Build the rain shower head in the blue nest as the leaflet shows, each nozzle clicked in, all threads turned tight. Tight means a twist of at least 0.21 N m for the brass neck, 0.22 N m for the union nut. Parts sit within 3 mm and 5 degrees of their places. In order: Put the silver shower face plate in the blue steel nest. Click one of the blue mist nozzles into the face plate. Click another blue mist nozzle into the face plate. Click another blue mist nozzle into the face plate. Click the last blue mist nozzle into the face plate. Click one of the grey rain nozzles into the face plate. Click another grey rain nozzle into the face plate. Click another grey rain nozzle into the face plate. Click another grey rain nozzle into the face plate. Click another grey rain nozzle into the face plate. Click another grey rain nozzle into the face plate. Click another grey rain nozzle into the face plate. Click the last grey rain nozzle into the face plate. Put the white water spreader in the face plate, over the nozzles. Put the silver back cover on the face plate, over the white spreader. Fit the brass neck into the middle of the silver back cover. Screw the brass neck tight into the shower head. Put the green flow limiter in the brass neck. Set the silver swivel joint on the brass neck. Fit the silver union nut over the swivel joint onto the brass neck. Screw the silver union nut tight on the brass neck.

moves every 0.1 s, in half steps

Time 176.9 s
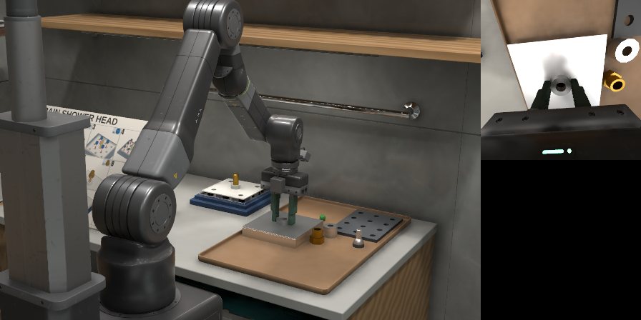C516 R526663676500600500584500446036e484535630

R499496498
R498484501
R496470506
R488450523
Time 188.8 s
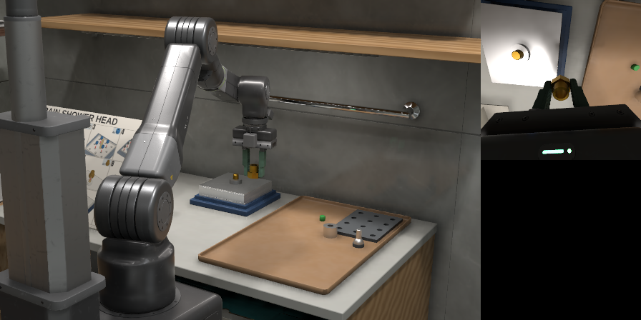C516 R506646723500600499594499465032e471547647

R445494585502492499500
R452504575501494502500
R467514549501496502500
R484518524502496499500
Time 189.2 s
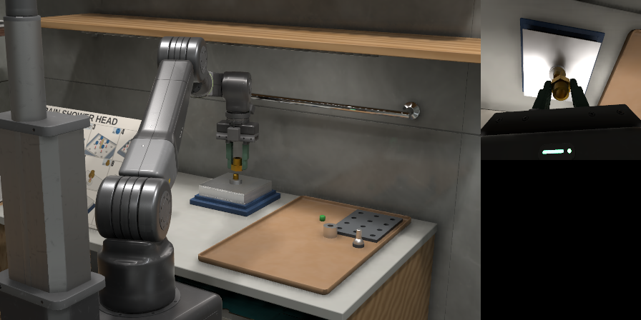C516 R496647738500600499595500469032e466559656

R494510507502498499500
hold
R501498497
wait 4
R502496495
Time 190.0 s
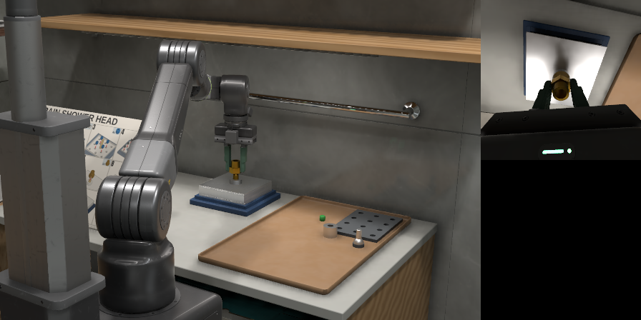C516 R495649740500600500595499470032e465560657

hold
hold
hold
R501500497
R501504497
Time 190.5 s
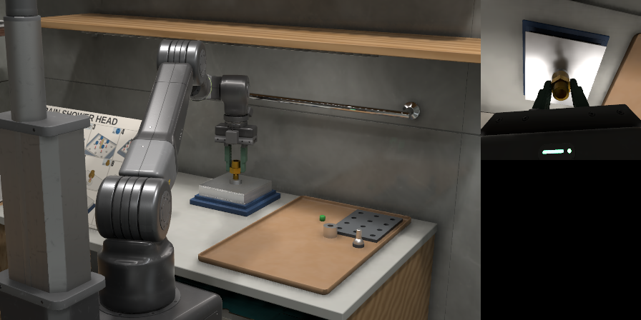C516 R496649739500600500595499470032e465560657

R501506497
R501508497
R499508498
R499510498
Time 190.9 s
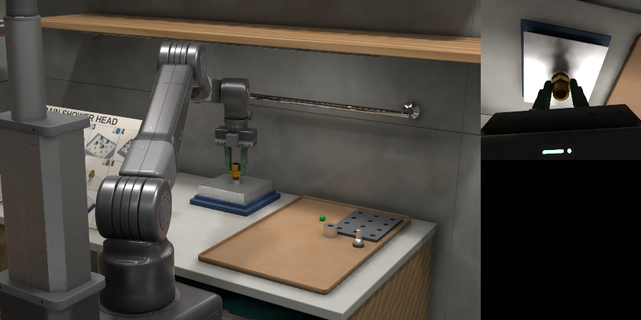C516 R496651739500600499595500470032e465561657

R501508497
R501504497500506500500
R501500497500544500500
R501500497500586500500
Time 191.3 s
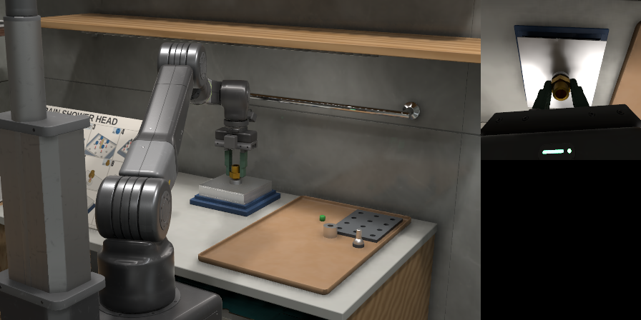C516 R496652740500600499586499450032e465562658

R501500497500604500500
R501500497502608499500
R501500497502608499500
R501500497500608500500
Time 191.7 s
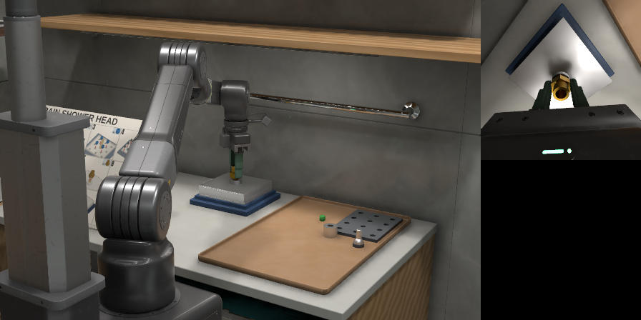C516 R496652739500600500524499403032e466561658

R501500497500608500500
R501500497502608499500
R501500497502608499500
R501500497500608500500
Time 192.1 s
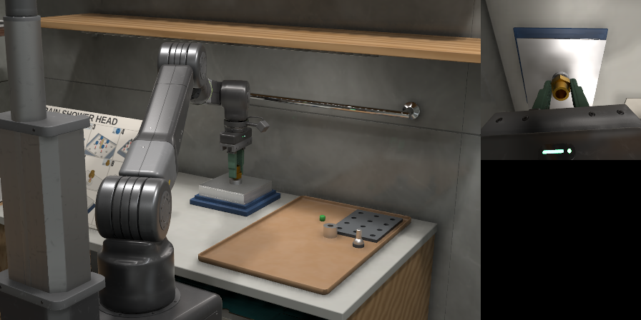C516 R496652739500600500456500410032e466561658

R501500497500608500500
R501500497502608499500
R501500497502608499500
R501500497500602500500
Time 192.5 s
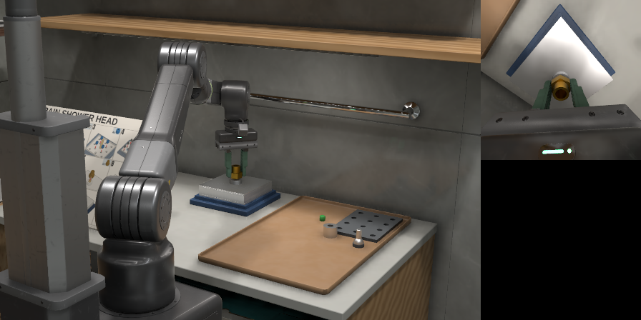C516 R496652739500600500402500479032e466561657

R502500499500564500500
R502500499500524500500
hold
hold
R501500497500498500511
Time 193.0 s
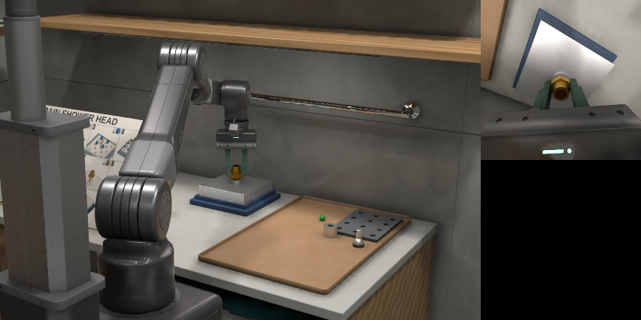C516 R496653739500600500400500499032e466562658

hold
hold
hold
R499496498502492499500
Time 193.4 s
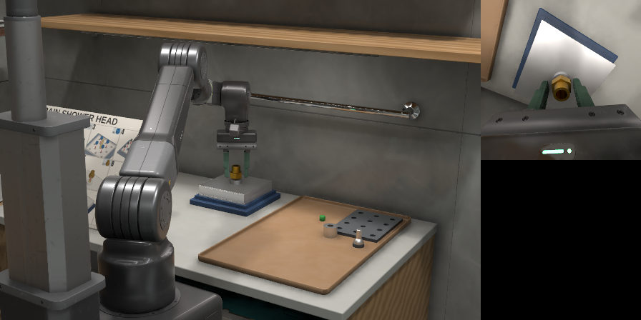C516 R496653739500600499400500498043e466562658

R499496498502456499500
R501496497500416500500
R501498497500396500500
R501498497500392500500
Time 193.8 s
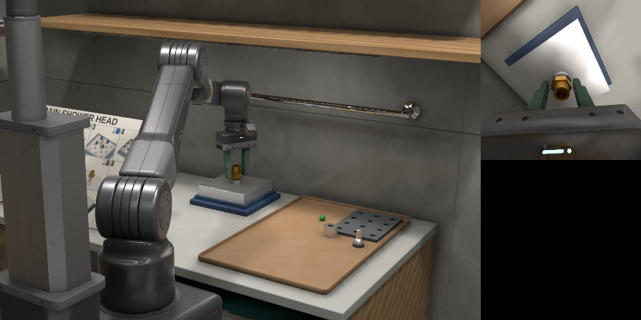C516 R496653740500600500414500449043e466561658

R498498496500390500500
R498496496500392500500
R501496497500392500500
R501498497500392500500
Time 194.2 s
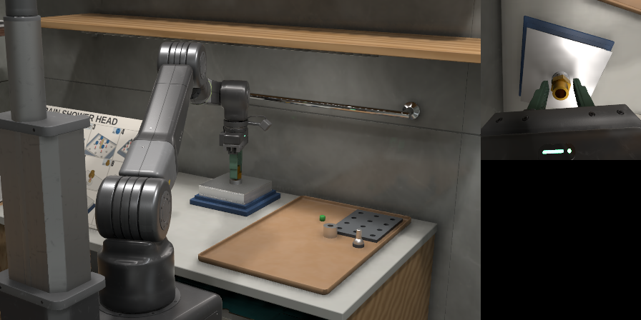C516 R496652739500600500488500401043e465561657

R501498497500392500500
R501498497500392500500
R501496497500392500500
R501498497500392500500
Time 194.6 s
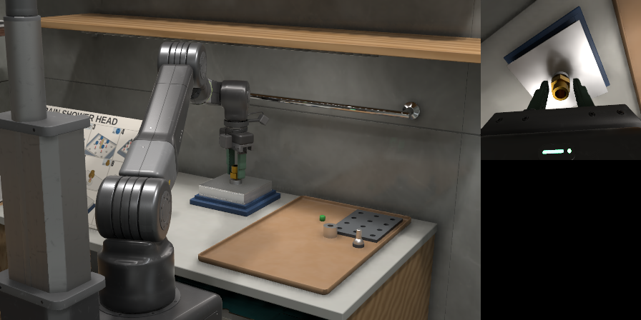C516 R496652739500600500563500422043e466561657

R501498497500392500500
R501498497500392500500
R499498498500392500500
R499498498500392500500
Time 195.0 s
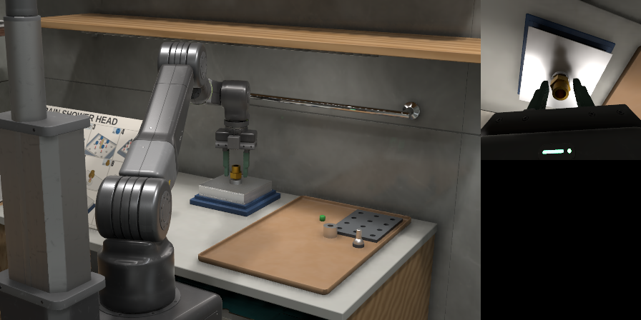C516 R496652740500600500600500492043e466561657

R500498496500392500500
R500498496500392500500
R501496497500392500500
R499498498500392500500
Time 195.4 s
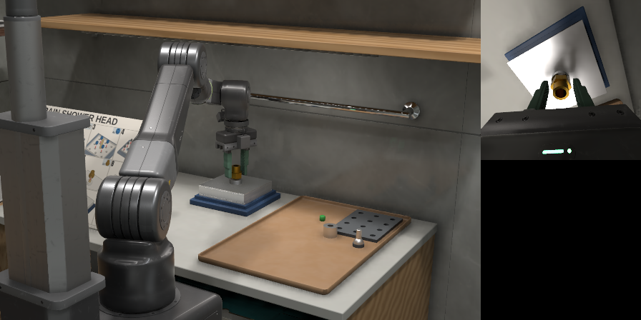C516 R496652739500600500575500566043e466561657

R501498497500392500500
R501498497500392500500
R501498497500392500500
R499498498500392500500
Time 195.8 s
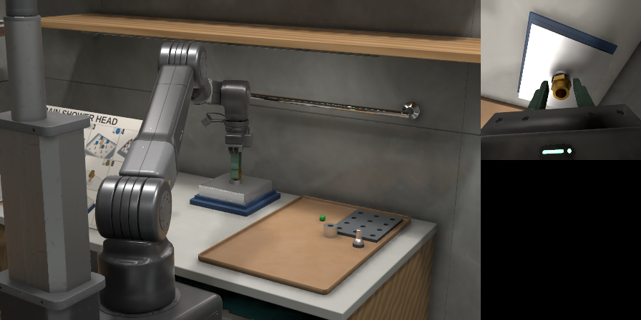C516 R496652739500600499504501600043e466562658

R499498498502392499500
R501498497502400499500
R501498497500436500500
hold
